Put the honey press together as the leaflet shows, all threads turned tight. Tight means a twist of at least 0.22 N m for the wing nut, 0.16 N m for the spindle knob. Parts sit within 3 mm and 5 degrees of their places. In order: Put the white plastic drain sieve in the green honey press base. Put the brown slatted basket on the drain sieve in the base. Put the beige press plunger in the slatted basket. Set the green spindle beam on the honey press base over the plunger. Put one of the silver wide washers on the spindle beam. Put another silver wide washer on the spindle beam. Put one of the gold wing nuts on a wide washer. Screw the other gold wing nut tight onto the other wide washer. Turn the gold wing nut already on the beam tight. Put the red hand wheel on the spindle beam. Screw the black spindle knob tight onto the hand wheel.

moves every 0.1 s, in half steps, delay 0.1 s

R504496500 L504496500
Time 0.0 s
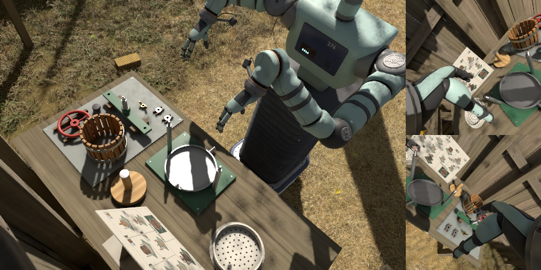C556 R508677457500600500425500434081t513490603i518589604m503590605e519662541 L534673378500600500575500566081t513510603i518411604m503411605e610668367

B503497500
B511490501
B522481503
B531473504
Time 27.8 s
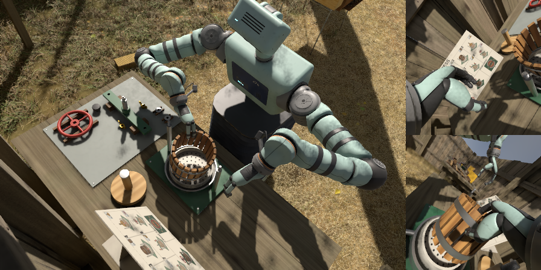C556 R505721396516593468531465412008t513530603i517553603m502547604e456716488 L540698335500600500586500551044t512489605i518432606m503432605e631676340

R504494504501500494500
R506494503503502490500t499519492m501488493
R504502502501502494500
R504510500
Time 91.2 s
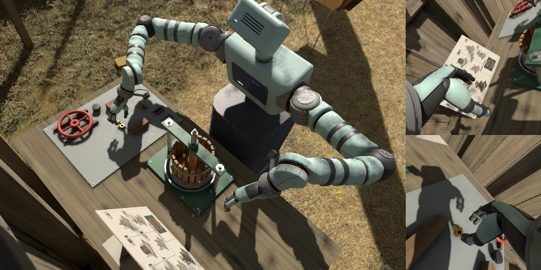C556 R434747428500600500431500428034t513517604i518562605m503563605e455700520 L542697323500600500595500531067t513500605i517421606m504421605e635669343

hold
R498512502
R496528502
R498536500
R500536500
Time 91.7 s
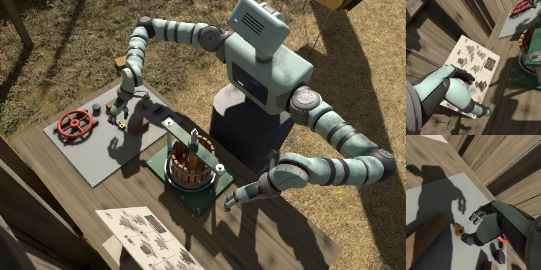C556 R433752428500600500431500428034t513517604i518562605m503563605e455703520 L542697323500600500595500531067t513500605i517421606m504421605e635669343

R500532502
R500524502
R502512502
hold
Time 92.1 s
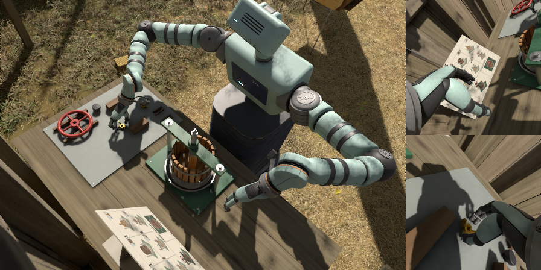C556 R433758428500600500431500428034t513517604i518562605m503563605e456706520 L542697323500600500595500531067t513500605i517421606m504421605e635669343

hold
Rt500502500i500497500m500497500
R502498502t500508500i500491500m500492500
Rt500511500i500488500m500488500
Rt500506500i500496500m500494500
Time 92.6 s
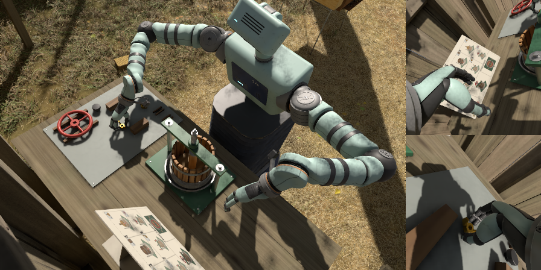C556 R433759428500600500431500428021t513522604i518556606m503556605e456707520 L542697323500600500595500531067t513500605i517421606m504421605e635669343

R500498502t501507498i500494498m500497499
Rt502517495i499488496m500496498
Rt503526489i499481492m500492496
Rt502522491i499483494
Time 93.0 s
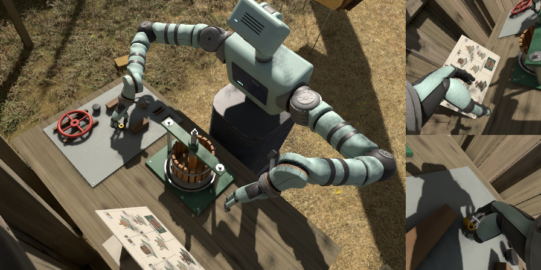C556 R433759428500600500431500428013t513527604i518552605m503553605e456707520 L542697323500600500595500531067t513500605i517421606m504421605e635669343

Rt501517494i499487496m500494498
R502494500t501516494m501494498
R502474500500498500500i499487495
R504450498500496500500
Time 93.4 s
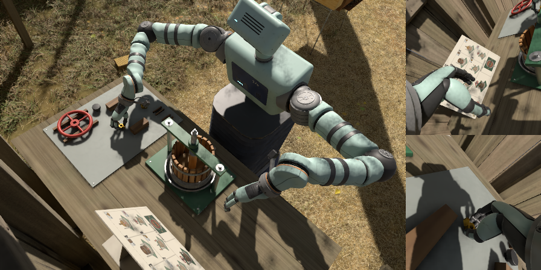C556 R433758428500600500431500428012t513528604i517552605m503552605e456707520 L542697323500600500595500531067t513500605i517421606m504421605e635669343

R520438478500494500500
R537432454500490500500
R548436439500482500500t502518493
R553442432500478500500t503521491i500486494m500492497
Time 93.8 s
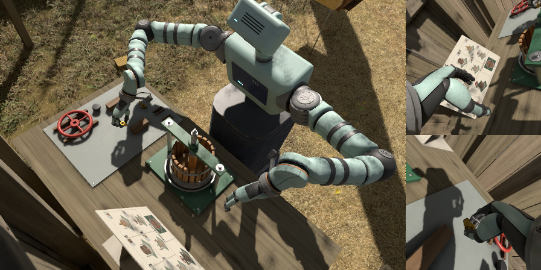C556 R438745421500600500436500423012t512528604i517551605m504552605e454702516 L542697323500600500595500531067t513500605i517421606m504421605e635669343

R555444430500478500500t503523490i500484493
R555446430500480500500t503525489i499483493m500491496
R555446432500482500500t503524489
R555446432498484500500i498484493
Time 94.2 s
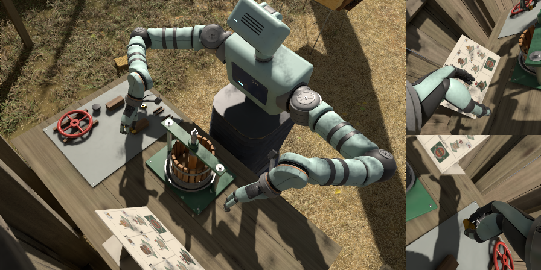C556 R450733405500600501449500414011t512528604i518550605m503552605e451701500 L542697323500600500595500531067t513500605i517421606m504421605e635669343

R553446432498484500500t504523490
R553446432500484500500
R555446432500482500500t504521491i497485493
R555446432498482500500t505520492i496486494m501492497
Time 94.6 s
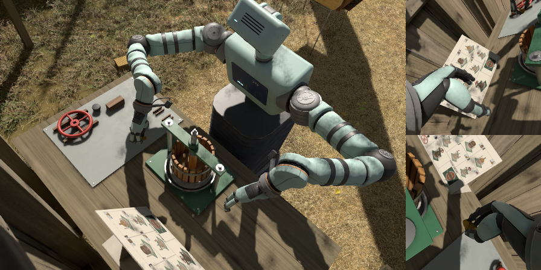C556 R463722389500600501461501408010t511529603i520550605m503552604e452697482 L542697323500600500595500531067t513500605i517421606m504421605e635669343

R555448432498484500500i497486494
R555448434498482500500
R562450437498480500500
R568454443498480498500
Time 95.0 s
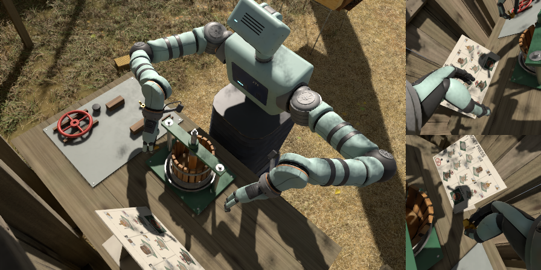C556 R475711373499600501474500403011t512528603i518551605m503552605e457691465 L542697323500600500595500531067t513500605i517421606m504421605e635669343

R577460450498480500500
R584468459498482500500
R591476470498484500500
R596484480500484500500e539496454
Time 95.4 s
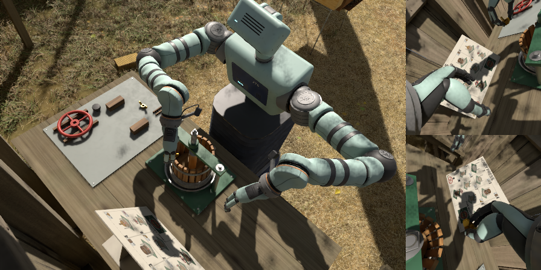C556 R493703362500600500488500401011t512528603i519551605m503552605e466685450 L542697323500600500595500531067t513500605i517421606m504421605e635669343

R599490490500484500500
R602494495498484498500t505519492
R600496496498482498500
R594496496500484500500
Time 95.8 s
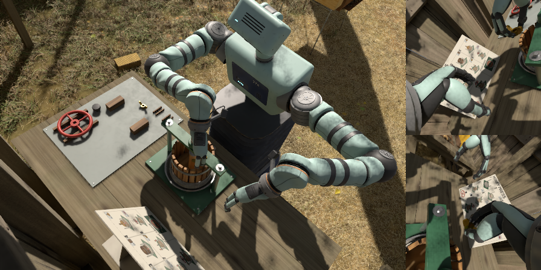C556 R516702359499600500501500400011t513528604i519551605m503551605e474683441 L542697323500600500595500531067t513500605i517421606m504421605e635669343

R574496498500488500500
R550496501500492498500
R524496501
R504498504500498500500
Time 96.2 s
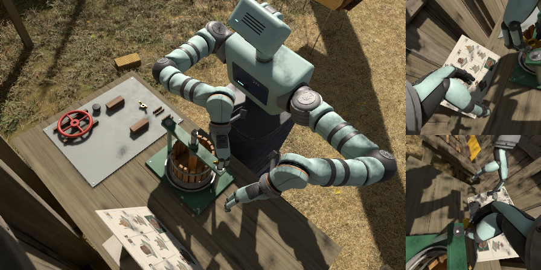C556 R530702358500600500509500400011t514528604i519551605m503551604e481681435 L542697323500600500595500531067t513500605i517421606m504421605e635669343

hold
hold
hold
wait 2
Rt502519492
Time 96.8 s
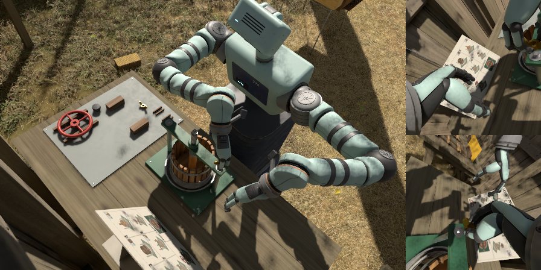C556 R530702358499600501510501401011t514528604i519551605m503551604e482681435 L542697323500600500595500531067t513500605i517421606m504421605e635669343

R499496506
hold
hold
R500496502
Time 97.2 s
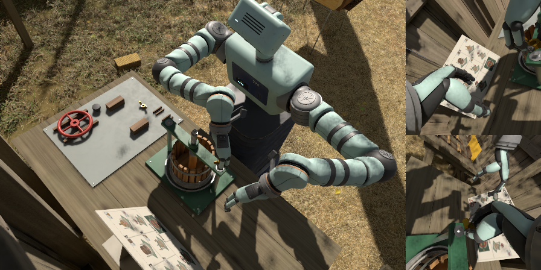C556 R530702359499600501510501400011t513528604i519551605m503551604e481681435 L542697323500600500595500531067t513500605i517421606m504421605e635669343

hold
R502502504496500498500
R503514506491500495500
R501518506493500495500
R501516506
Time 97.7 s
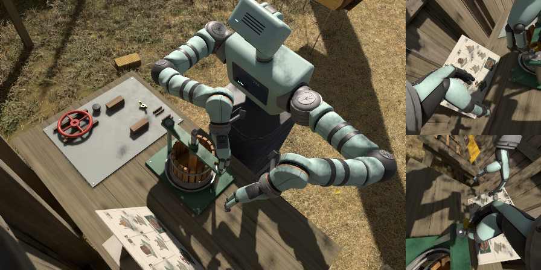C556 R530705359502600497510497401011t513528604i519551605m503551604e480684436 L542697323500600500595500531067t513500605i517421606m504421605e635669343

R502512504
R500508502
R500506502
R500504504
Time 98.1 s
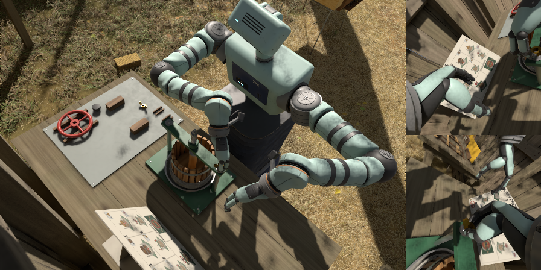C556 R531708359502600497510496401011t513528604i519551605m503551604e479687436 L542697323500600500595500531067t513500605i517421606m504421605e635669343

R500502504500518500500
R500500502500548500500
R500500502500568500500t503521492m501493496
R500500502500574500500e538454478
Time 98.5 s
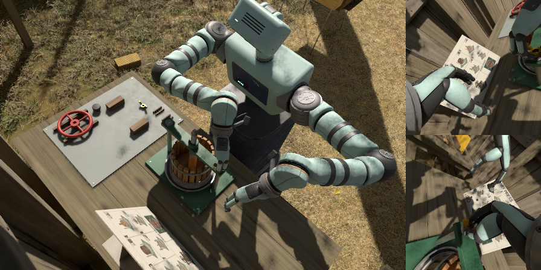C556 R531708359502600496486496401011t513528604i519551605m503551604e480684435 L542697323500600500595500531067t513500605i517421606m504421605e635669343

R500500502500576500500
R500498502500576500500t503522491i498485494
R500498502498558502500
R500498502498528502500t504523490i498484493m500492496
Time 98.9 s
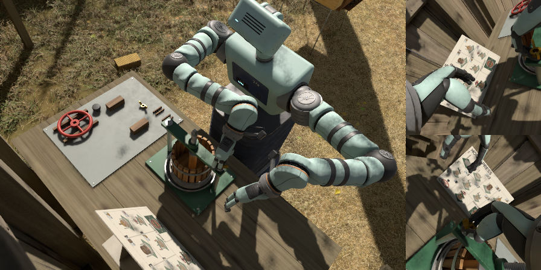C556 R531709358499600496435496424011t512528604i518551605m504551604e490671431 L542697323500600500595500531067t513500605i517421606m504421605e635669343

hold
hold
hold
Rt503524489
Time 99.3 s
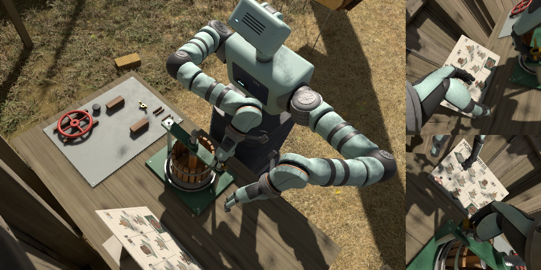C556 R531709358499600495430496429011t513528604i517551605m503551603e494668430 L542697323500600500595500531067t513500605i517421606m504421605e635669343

hold
Rt501513496i500491497m501496498
Rt500499500i500499500m500499500
R498496504t500499500i500501500m500501500
Rt500499500i499502500m500502500
R500484504t500499500i499502500m500503500
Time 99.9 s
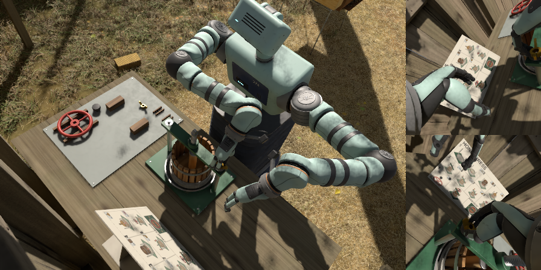C556 R531708358499600496430496429015t513525604i517553605m503552604e494668430 L542697323500600500595500531067t513500605i517421606m504421605e635669343

R501462508t500498500i500502500m500503500
R499458526502492500500t500491500i500509500m500509501
R498472555502480500500i501508500
R494484577502470500500
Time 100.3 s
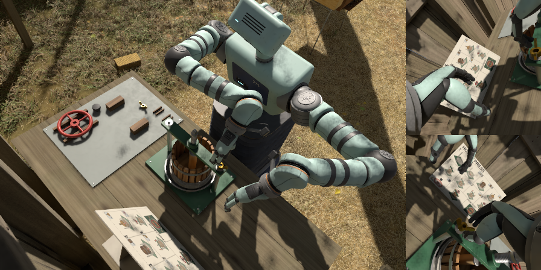C556 R531702362499600496434496425025t513521604i517558605m503558604e493665432 L542697323500600500595500531067t513500605i517421606m504421605e635669343

R487490590504464500500m501503501e428516546
R476494597506466499500e425522554
R462498598506470499500e422524566
R449500594504476500500e424528576
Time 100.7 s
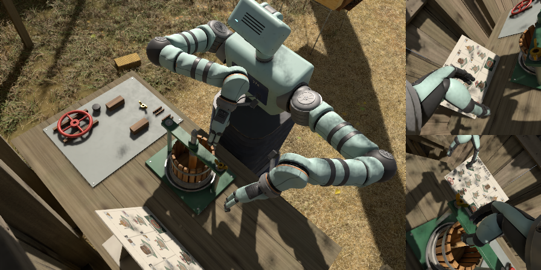C556 R526701382500600498454498411034t513516604i517562605m503562605e477666443 L542697323500600500595500531067t513500605i517421606m504421605e635669343

R437502589504484500500e427532586
R428504584502488500500e433538593
R424506580502492500500e440538603
R424508578502492500500e451544608
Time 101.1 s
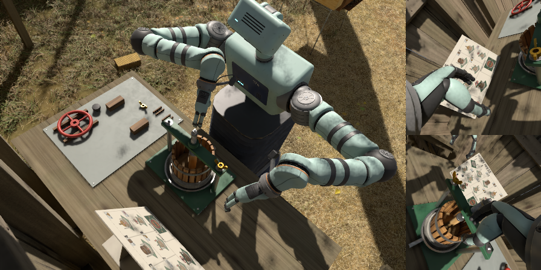C556 R512702401500600498466498406034t513516604i517562605m504562605e461672462 L542697323500600500595500531067t513500605i517421606m504421605e635669343

R424508576502492500500
R422510577502492500500
R424512578502492500500
R425522576e497544629
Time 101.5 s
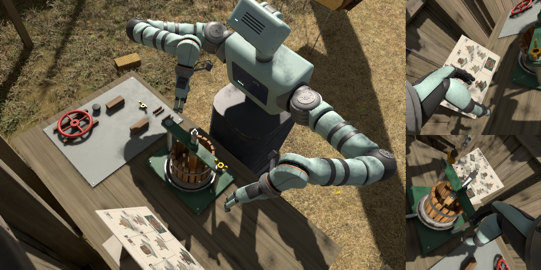C556 R495704417501600499472499404034t513516604i517562605m504562605e452681488 L542697323500600500595500531067t513500605i517421606m504421605e635669343

R425534572502502502500e511542624
R431546568502510502500e522532616
R436556565502518500500
R442566560500522500500
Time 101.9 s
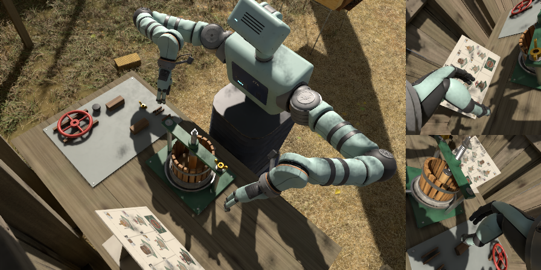C556 R479714432501600499468499405034t513516604i517562605m504562605e454689517 L542697323500600500595500531067t513500605i517421606m504421605e635669343

R444570556500524502500
R445572554502524502500
R446574556502522500500e538492560
R446574556500522500500e538496552
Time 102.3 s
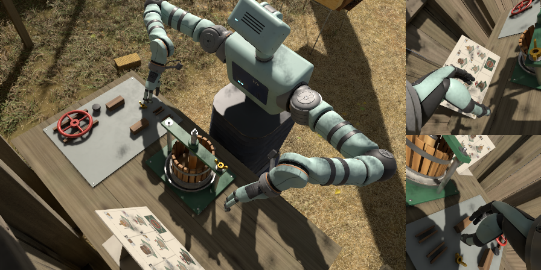C556 R466730444500600499452499412034t513516604i517562605m504562605e463688537 L542697323500600500595500531067t513500605i517421606m504421605e635669343

R448572556500524500500e530510541 Le496500498
R455562551502522502500
R466548538502516500500
R480528524500510500500
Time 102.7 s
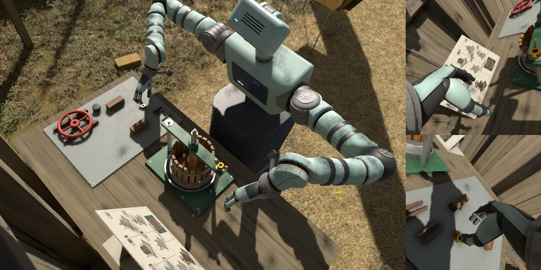C556 R455745455500600499439500421034t513516604i517562605m504562605e470689547 L542697323500600500595500531067t513500605i517421606m504421605e635669343

hold
hold
R502498504
hold
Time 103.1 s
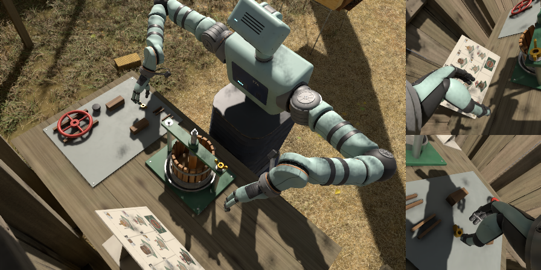C556 R453747457500600499436499423034t513516604i517562605m504562605e472692549 L542697323500600500595500531067t513500605i517421606m504421605e635669343

hold
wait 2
R502496502
R502496500
hold
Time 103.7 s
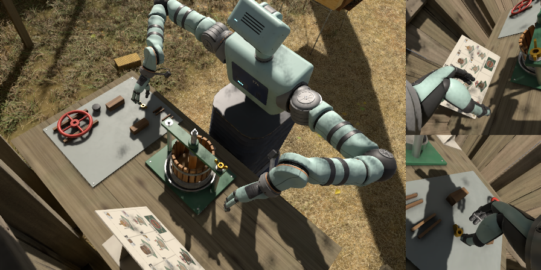C556 R453747457500600499436499423034t513516604i517562605m504562605e472692549 L542697323500600500595500531067t513500605i517421606m504421605e635669343

R502496502
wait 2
R498512504500498500500
R496528504502496500500
R496534504
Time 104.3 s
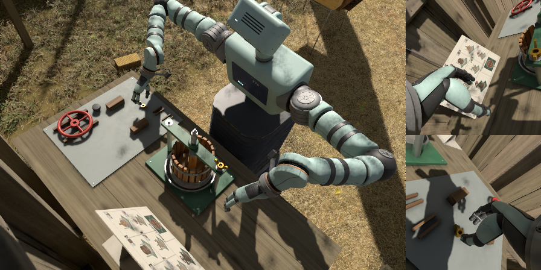C556 R453750457500600500437500422034t513516604i517562605m504562605e471695549 L542697323500600500595500531067t513500605i517421606m504421605e635669343

R498534502500498500500
R500530502
R502524502
R502512502
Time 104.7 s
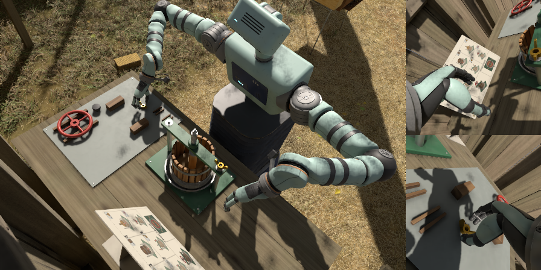C556 R452757457500600500438500421034t513516604i517562605m504562605e472701549 L542697323500600500595500531067t513500605i517421606m504421605e635669343

hold
hold
Rt500502500i500497500m500497500 L494494521500498500500t500498500i500502500m500503500
R502498502t500508500i500492500m500491500 L484492544500494500500t500492500i500507500m500508500
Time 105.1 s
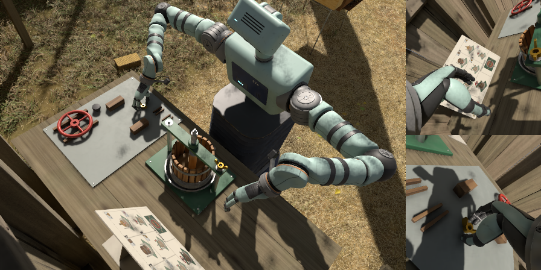C556 R452759457500600500438500421034t513516604i517562605m504562605e472702549 L542697324500600500595499531067t513500605i517421606m504421605e635669343

Rt500511500i500488500m500488500 L474490563498492500500t500489500i500511500m500511500
R500498502t500511500i500492500m500494499 L468490580500492500500t500496500i500502500m500501500
Rt500503501i500495500m500494500 L465492588500490502500t501487499i500508500m500504499
Rt500502499i500497499m500498499 L465498588500490502500t500498500i500503500m500503500
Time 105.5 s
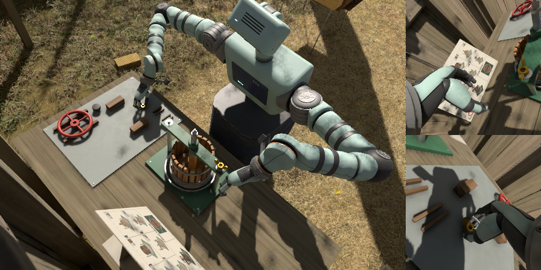C556 R452759457500600500438500421016t513524604i517553606m504552605e472702549 L536696336501600500593500536050t513492605i517429606m504429605e630668341

Rt501512495i500489496m500495498 L467508584500492500500t500494500i500504500
Rt503524490i499483493m500492496 L470514578502492500500t501484497i500511498m500509499
Rt503526488i499482492m500492496 L478514559502494502500t500502500i500500499m500501500e453492495
Rt503526489i499482492m500491496 L488510537500496502500i500498500
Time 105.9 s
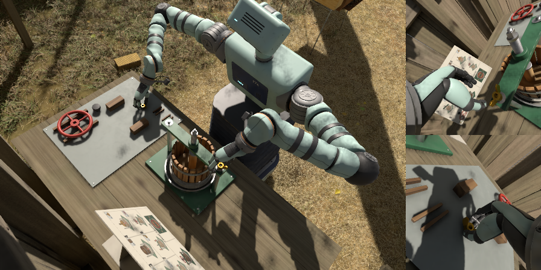C556 R452759457500600500438500421012t513526604i518551605m503550605e472702549 L528698355500600499591500542038t513484604i517434605m504433605e619667339

L496504521t499510501
R504494502m501490496 L501500506
R506478497500498502500
R509458489500494502500t504522491i496484493m501492497
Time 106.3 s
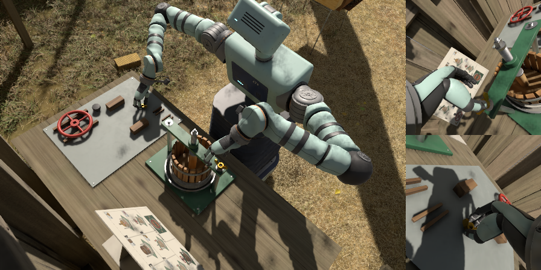C556 R452759457500600500438500421010t512528603i521550605m503550604e472702549 L526700360500600499590501544043t513488605i517433605m504433605e615666338

R519438472500484500500
R529422455500476500500t504520492i496486494
R533416448500472500500t504519493m501493497
R533416446500472500500t504517494i498487495
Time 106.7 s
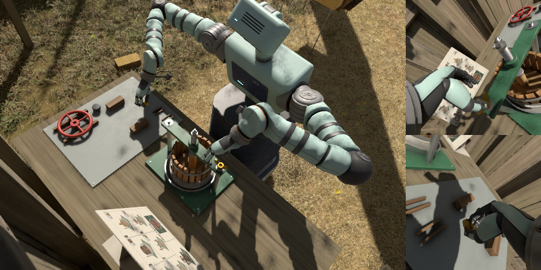C556 R456746451500600500447500415010t512527603i519550605m503550605e468694545 L526700360500600499590501544044t513489605i517433605m504433605e615666338

R534416444500472500500m501494497
R536416444500470498500t503517494i499487495
R536418444498470498500m500495498
R536418442498470500500
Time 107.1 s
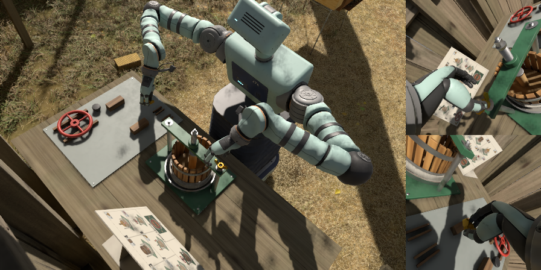C556 R463728438500600501467501405011t513526604i518551605m503549605e460693533 L526700360500600499590501544044t513489605i517433605m504433605e615666338

R538420440498470500500
R542426437498468500500e470504401
R543436433500468500500e475504394
R545446429500470500500
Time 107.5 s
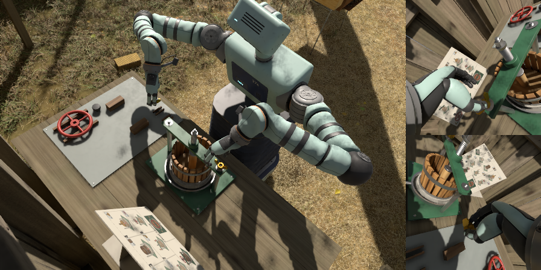C556 R471712425500600500491500400011t513527604i518551605m503549605e453693514 L526700360500600499590501544044t513489605i517433605m504433605e615666338

R546460425498472500500
R548472425498474500500
R540482438498480500500
R528490457498488500500
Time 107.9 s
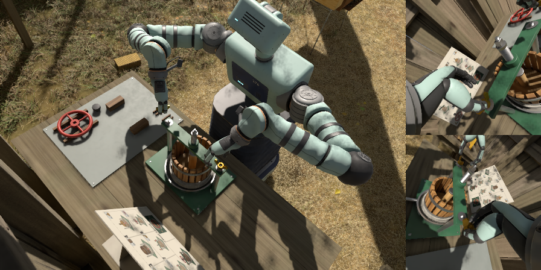C556 R482703408500600501513501401011t513527604i518551605m503549605e451691491 L526700360500600500590501544044t513489605i517433605m504433605e615666338

R514494480498494500500
hold
hold
hold
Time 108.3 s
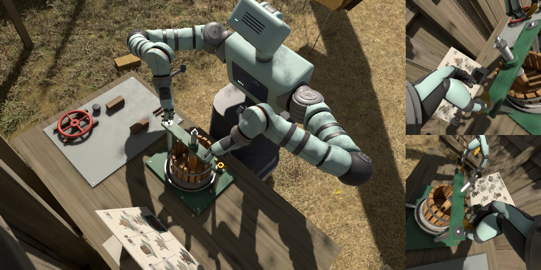C556 R485702402499600501519501402011t513527604i518551605m503549605e452691483 L527700360500600500590501544044t513489605i517433605m504433605e615666338

hold
R504510502494500499500
R504520504490500497500
R502518504492500499500
